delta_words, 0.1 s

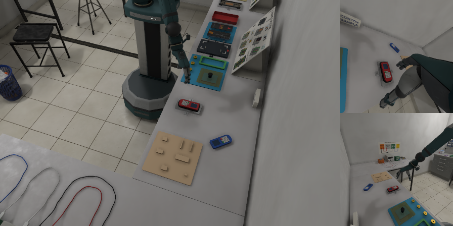R 81 919 956, 0 100 0, 38 1 -92, 96, tips 15 -12 123, 21 106 124, 4 106 125. Base. Camera 1863, 1 80 60, 100 -1 0

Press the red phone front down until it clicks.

done
